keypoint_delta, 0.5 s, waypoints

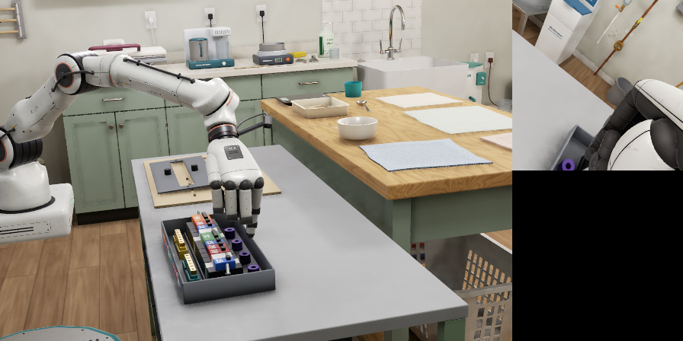R -40 491 1275, 1 100 -4, 29 -4 -96, 0, tips 30 62 114, 25 66 176, 9 62 105, -14 57 94, -32 55 85. Base. Camera 605, -1 27 96, 100 5 0

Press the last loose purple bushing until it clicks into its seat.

R481539533539492435538480437t500500500i499502501m500500500r500500500l501501500
